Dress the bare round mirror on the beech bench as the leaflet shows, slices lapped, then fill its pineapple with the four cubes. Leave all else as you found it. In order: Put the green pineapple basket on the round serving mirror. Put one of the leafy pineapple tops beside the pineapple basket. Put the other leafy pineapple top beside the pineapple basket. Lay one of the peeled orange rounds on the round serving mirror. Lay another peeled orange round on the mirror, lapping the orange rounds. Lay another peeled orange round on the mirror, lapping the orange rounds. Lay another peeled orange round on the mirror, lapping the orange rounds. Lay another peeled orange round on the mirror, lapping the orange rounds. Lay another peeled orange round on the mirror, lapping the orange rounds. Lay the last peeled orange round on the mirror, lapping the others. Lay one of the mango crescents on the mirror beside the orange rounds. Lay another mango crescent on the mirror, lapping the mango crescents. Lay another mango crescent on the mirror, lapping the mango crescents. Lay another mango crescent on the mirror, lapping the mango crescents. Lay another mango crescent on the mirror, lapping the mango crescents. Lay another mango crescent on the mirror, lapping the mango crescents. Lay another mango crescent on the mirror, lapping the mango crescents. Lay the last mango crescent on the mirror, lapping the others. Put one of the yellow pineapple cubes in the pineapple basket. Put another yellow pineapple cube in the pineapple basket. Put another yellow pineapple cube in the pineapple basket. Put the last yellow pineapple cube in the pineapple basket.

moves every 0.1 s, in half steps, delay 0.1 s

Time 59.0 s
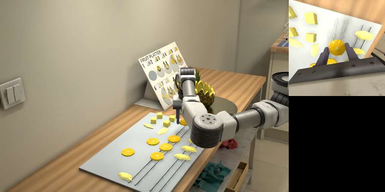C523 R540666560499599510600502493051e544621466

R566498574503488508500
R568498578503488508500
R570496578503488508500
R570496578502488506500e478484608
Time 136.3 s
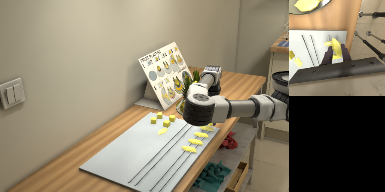C523 R568668560498600492594499466027e540609477

R560502592498564501500e480506640
R559506593498564501500
R557510590497562502500
R553514580497556502500
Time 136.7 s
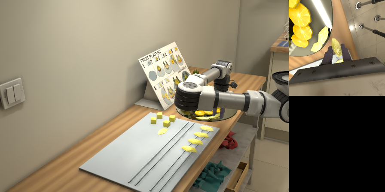C523 R581669579493599492569499427027e535610506

R545518569499548503500
R532524553501536502500
R523530538501526502500
R513528520500514500500
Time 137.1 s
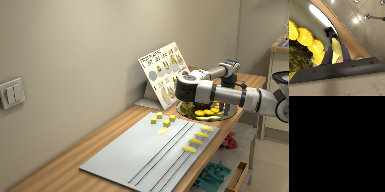C523 R589673592489599494543499410027e537610526

R505524508
R500514500
R499506498500500500510
R500500500500500500505
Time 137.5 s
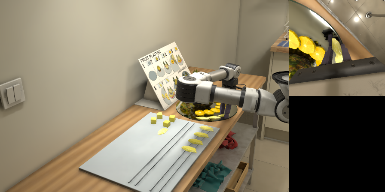C523 R590677594489599494539499408027e538613530

hold
hold
hold
hold
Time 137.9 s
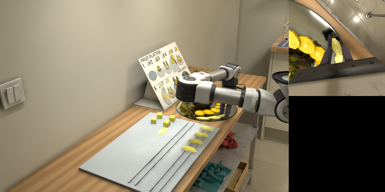C523 R590677594489599494539499408032e538613530

hold
hold
R500484500
R498466497500498500500
R486456478502484499500
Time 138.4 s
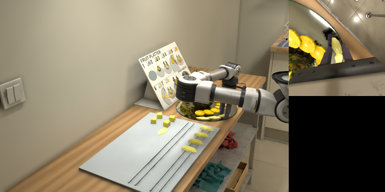C523 R590675594489599494539499408032e538612530

R471458457502466499504
R458468437502448496500
R453478425502438496500e488496395
R448486421503434498500e494502385
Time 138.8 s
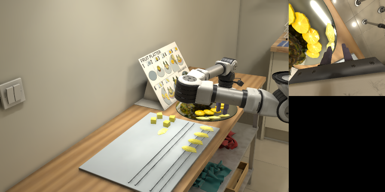C523 R584668584493599493563499422032e536608519

R447492420502434499500
R447494420502434499500
R447496420502434499500
R447496420503434498500
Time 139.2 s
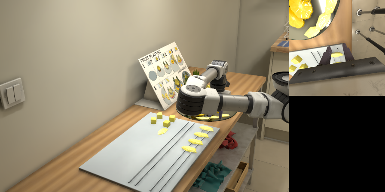C523 R573666568497600493591500459036e536608494

R447496420504434499500
R447496420503434501500
R447498420503434501500
R446498421503434501500
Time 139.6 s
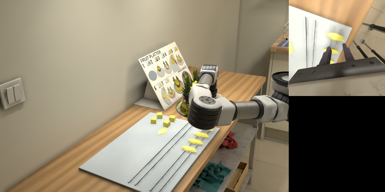C523 R562665552501600495600499506036e543608470

R446496421503436501500
R446496421502436503500e562504416
R447498423502434503500e562510423
R447500423502434503500e563504432
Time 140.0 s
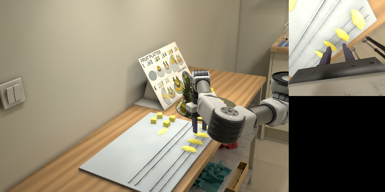C523 R551664536502600498586500550036e555609449

R448504421502436503500
R455510431501444502500
R465514447501456502500
R479510471499476503500
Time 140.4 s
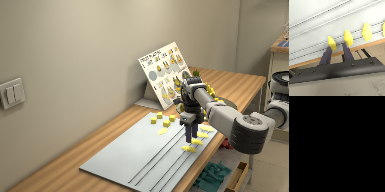C523 R541666521501600500557499582036e568610437

hold
R500500500
hold
hold
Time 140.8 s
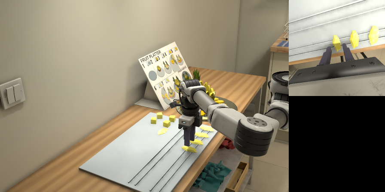C523 R539667519500600500552500586036e570610434

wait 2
R499520498
R501540497
R501546497
R500538500
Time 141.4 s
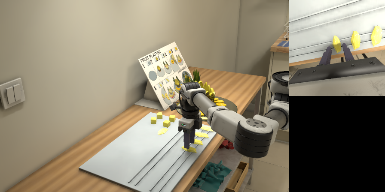C523 R539670519500600500552500585036e570612434

R500522500
hold
hold
R500500500500500500497
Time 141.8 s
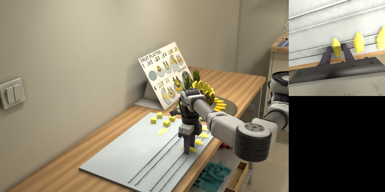C523 R540676519500600500552500585036e570614434

hold
hold
R500500500500500500496
R500500500500500500497
hold
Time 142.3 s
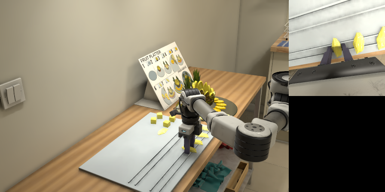C523 R540676519500600500552500585030e570614434

R500500500500500500497
hold
R500498500
R500484500
R500470500500500500497
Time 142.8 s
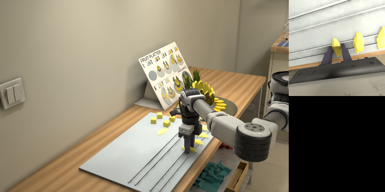C523 R540675519500600500552500585028e570614434

R500458500500500500496
R500458500500500500508
R500472500
R500490500499500498508
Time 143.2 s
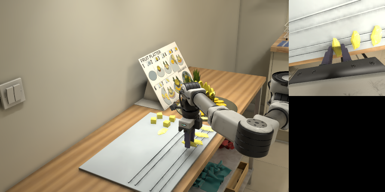C523 R540668519500600500552500585027e571610434

hold
hold
hold
hold
R513500520500510500500
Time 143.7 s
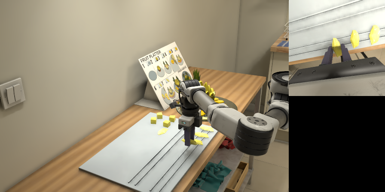C523 R540667519500600500552500585027e570610435

R529500541500522500500
R542502556499534498500e458502535
R547502565498538497500e448506544
R555502576498544497500
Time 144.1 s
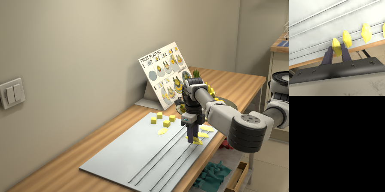C523 R544667525500600499563500578027e566609438

R560502585498548497500
R563502588498552497500
R563502588498552497500
R565502589499552498500
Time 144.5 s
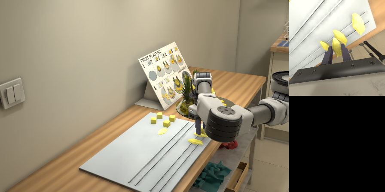C523 R557667542502600497585500552027e552609454

R565502589497552499500
R565502589497552499500
R563502588496552498500
R563502588497552499500e468504633
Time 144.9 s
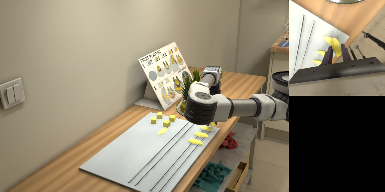C523 R570668559501600494598501517027e540607479

R564502590497552499500
R564502590497550499500
R563502588497550499500
R563506585498550501500
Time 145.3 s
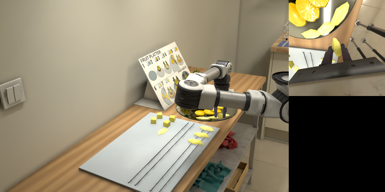C523 R583668578498600491598500480027e535607507

R559510583498548501500
R553514573498544501500
R545518564498538501500
R534524547500528500500
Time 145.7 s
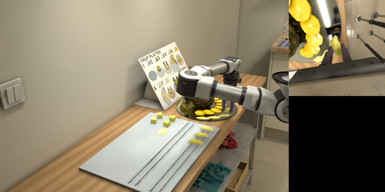C523 R595670594494599490586500448027e539607533

R522530533500520500500
R512530518
R504524507501504502500
R500514500
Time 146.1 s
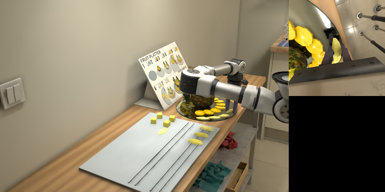C523 R600676602493599490577500436027e543610543

R500504500500500500510
R500500500500500500505
R500500500500500500500
hold
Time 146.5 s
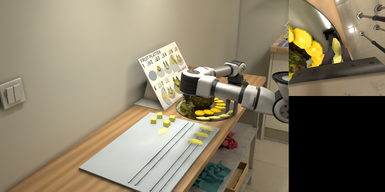C523 R601677602492599491576500436027e543611543

hold
hold
hold
hold
R500484500e499500498
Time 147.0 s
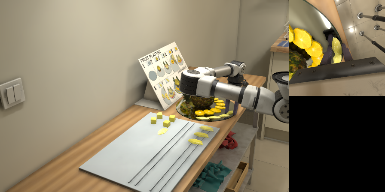C523 R601677602492599491576500436032e543611543

R498466497500498500500
R485456481502486499500
R471458459502472499504
R454466437502456499500
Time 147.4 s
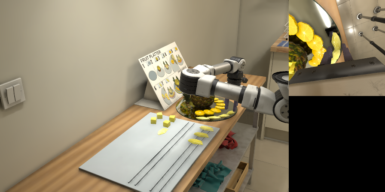C523 R599671599493599491580500441032e542609541

R445476424503446498500
R438486416503442498500
R437492415503442498500
R437496415503440498500
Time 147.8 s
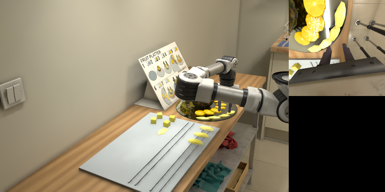C523 R587666584498600492597500474036e537606519

R438496416504440499500
R437496415503440501500e515504366
R437496415503440501500
R437496415503440501500
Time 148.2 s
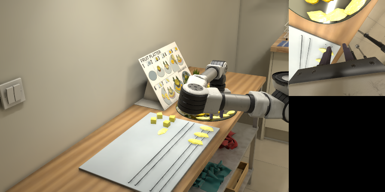C523 R574665567501600495598500517036e537606491

R437496415504442502500
R437496415502442503500
R435498416502440503500
R436500417502440503500
